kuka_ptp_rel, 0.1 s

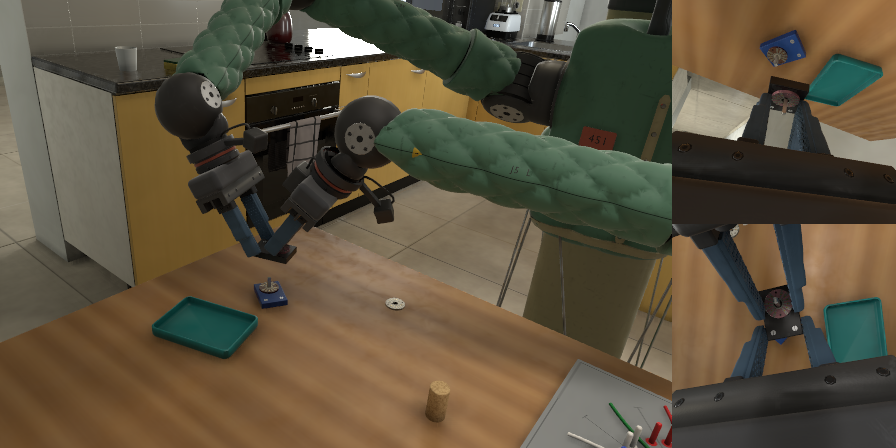R joints -52 129 37 91 146 -67 88, 802 -385 100, -12 48 -87, 97 26 1, 40. L joints 90 4 -85 82 85 -61 4, 793 -353 108, 16 -54 -83, 97 26 1, 29. Torso joints 498. Camera 1317 59 455, -77 -47 -43, -55 83 6

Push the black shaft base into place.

R: GRIP(30.2)
L: PTP_REL {A1 -0.01, A2 0.02, A3 0.05, A4 -0.07, A5 0.08, A6 -0.06, A7 -0.10}
L: GRIP(39.9)
